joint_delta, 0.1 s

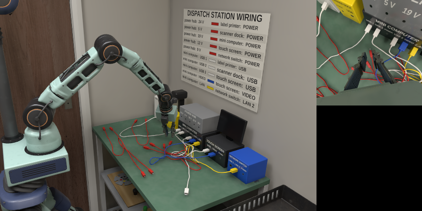R joints 17 44 18 94 13 27 -60, 647 45 70, 30 29 -91, 69 -72 0, 22. Torso joints 341. Base. Camera -63 -1112 730, 45 82 -35, 88 -48 1

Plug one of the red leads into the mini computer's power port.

R498509498499501491501500 B500500500
